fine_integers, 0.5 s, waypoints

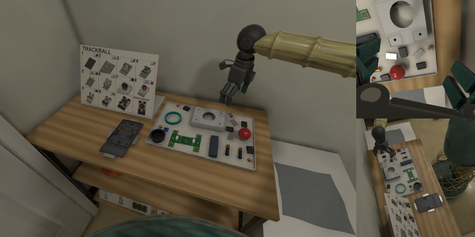R 726 -37 956, 1 2 -100, 89 -46 0, 112. Base. Camera 129 23 1375, 68 21 -70, 29 -96 0
72558,-3739,95619,-26700,-16286,-305,11191,0,0,0

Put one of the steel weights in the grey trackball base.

73921,-7871,93349,-27896,-14305,-19,11194,19,0,1
